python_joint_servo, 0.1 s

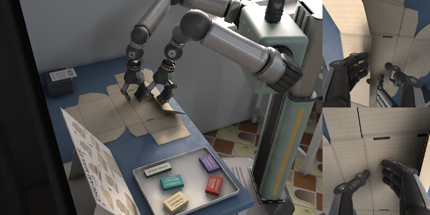R joints 105 17 -116 85 -67 13 -42, 586 -86 822, 6 2 -100, -93 -36 -6, 26, tips 0 -23 145, 23 20 147, 0 21 147, -23 21 147. L joints 120 -4 -120 107 -65 5 37, 488 -16 859, 32 13 -94, 88 33 34, 36, tips 0 29 145, 23 -26 145, 0 -25 145, -23 -26 145. Torso joints 626. Base. Camera 561 1248 1820, -6 -78 -62, -100 7 1
right.servo_j([1.832, 0.289, -2.032, 1.490, -1.165, 0.233, -0.735])
right.gripper.move(0.026)
right.move_thumb(0.000, -0.023, 0.145)
right.move_index(0.023, 0.020, 0.147)
right.move_middle(0.000, 0.021, 0.147)
right.move_ring(-0.023, 0.021, 0.147)
left.servo_j([2.096, -0.069, -2.087, 1.865, -1.129, 0.088, 0.653])
left.gripper.move(0.036)
left.move_thumb(0.000, 0.029, 0.145)
left.move_index(0.023, -0.026, 0.145)
left.move_middle(0.000, -0.025, 0.145)
left.move_ring(-0.023, -0.026, 0.145)
torso.move(0.626)
base.move(0.000, 0.000, 0.000)

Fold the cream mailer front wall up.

right.servo_j([1.821, 0.285, -2.038, 1.483, -1.158, 0.229, -0.739])
right.gripper.move(0.032)
right.move_index(0.023, 0.025, 0.149)
right.move_middle(0.000, 0.026, 0.149)
right.move_ring(-0.023, 0.032, 0.150)
left.servo_j([2.061, -0.090, -2.129, 1.839, -1.119, 0.038, 0.654])
left.gripper.move(0.042)
left.move_index(0.023, -0.029, 0.147)
left.move_middle(0.000, -0.030, 0.148)
left.move_ring(-0.023, -0.027, 0.148)
torso.move(0.624)
